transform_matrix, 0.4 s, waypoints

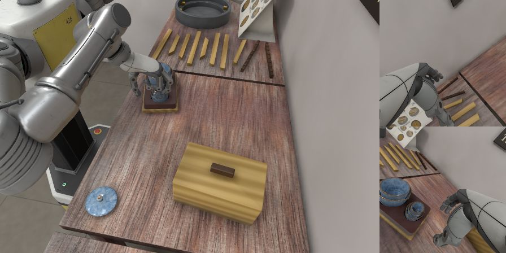R 457 -101 129, 2 2 -100, 93 37 3, 64, tips 12 11 134, 26 91 135, 7 91 135, -11 43 71. L 623 281 306, 3 0 -100, -100 0 -3, 104, tips 9 10 133, 25 -112 135, 6 -113 135, -11 -113 131. Camera 682 -624 608, -12 64 -76, 98 22 3
right matrix: -0.374 0.927 0.024 0.457 0.927 0.374 0.018 -0.101 0.008 0.029 -1.000 0.129; gripper: 0.064; thumb: 0.012 0.011 0.134; index: 0.026 0.091 0.135; middle: 0.007 0.091 0.135; ring: -0.011 0.043 0.071
left matrix: -0.001 -1.000 0.027 0.623 -1.000 0.001 -0.001 0.281 0.001 -0.027 -1.000 0.306; gripper: 0.104; thumb: 0.009 0.010 0.133; index: 0.025 -0.112 0.135; middle: 0.006 -0.113 0.135; ring: -0.011 -0.113 0.131

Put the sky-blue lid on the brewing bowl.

right matrix: -0.257 0.966 0.025 0.457 0.966 0.257 0.009 -0.203 0.003 0.027 -1.000 0.129; gripper: 0.032; thumb: 0.014 0.027 0.134; index: 0.026 0.072 0.135; middle: 0.007 0.073 0.136
left matrix: -0.001 -1.000 0.027 0.623 -1.000 0.001 0.000 0.280 0.000 -0.027 -1.000 0.306
